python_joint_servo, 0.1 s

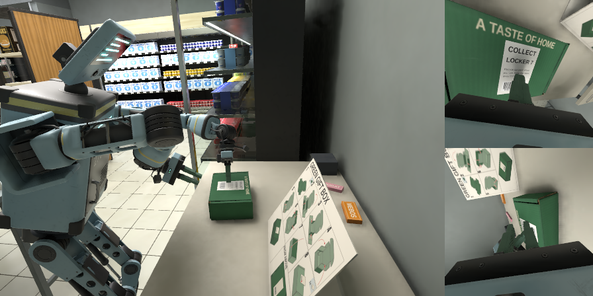R joints 118 10 -125 129 -146 104 49, 446 -83 171, 85 -18 -49, -48 10 -87, 20. L joints 97 11 -88 57 -77 69 -150, 580 -5 105, -9 -43 -90, -17 -88 44, 0. Torso joints 466. Base. Camera 435 -924 604, 13 93 -35, 98 -17 -7
right.servo_j([2.062, 0.170, -2.179, 2.243, -2.554, 1.809, 0.859])
right.gripper.move(0.020)
left.servo_j([1.686, 0.186, -1.539, 0.991, -1.350, 1.208, -2.621])
left.gripper.move(0.000)
torso.move(0.466)
base.move(0.000, 0.000, 0.000)

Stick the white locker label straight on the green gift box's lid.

right.servo_j([2.062, 0.171, -2.180, 2.242, -2.553, 1.808, 0.858])
left.servo_j([1.686, 0.274, -1.554, 1.179, -1.377, 1.176, -2.519])
